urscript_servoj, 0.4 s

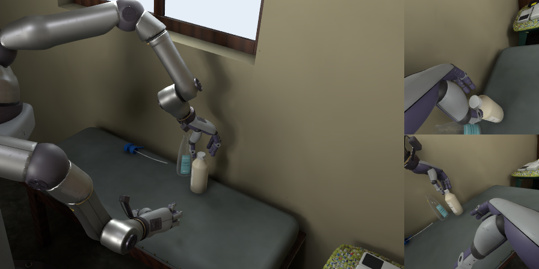R joints -12 104 72 -67 -43 70, 486 222 88, -43 73 -53, 87 49 -2, 106, tips 16 -13 136, 28 115 137, 5 116 138, -18 116 134. L joints 27 61 79 68 -21 -71, 567 477 164, 0 0 -100, -80 -60 0, 50, tips 17 -18 137, 26 -85 138, 6 -85 138, -15 -85 134. Camera 832 -688 989, -19 82 -53, 96 27 7
servoj([-0.2176, 1.8154, 1.2519, -1.1624, -0.7447, 1.2261]) # right
rq_move(0) # right
set_thumb([0.016, -0.013, 0.136]) # right
set_index([0.028, 0.115, 0.137]) # right
set_middle([0.005, 0.116, 0.138]) # right
set_ring([-0.018, 0.116, 0.134]) # right
servoj([0.4646, 1.0586, 1.3815, 1.1815, -0.3704, -1.2323]) # left
rq_move(134) # left
set_thumb([0.017, -0.018, 0.137]) # left
set_index([0.026, -0.085, 0.138]) # left
set_middle([0.006, -0.085, 0.138]) # left
set_ring([-0.015, -0.085, 0.134]) # left

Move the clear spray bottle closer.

rq_move(1) # right
set_index([0.029, 0.114, 0.137]) # right
servoj([0.4556, 0.9456, 1.4303, 1.3557, -0.3564, -1.4113]) # left
rq_move(133) # left
set_thumb([0.017, -0.017, 0.137]) # left
set_index([0.025, -0.085, 0.138]) # left
set_middle([0.005, -0.085, 0.138]) # left
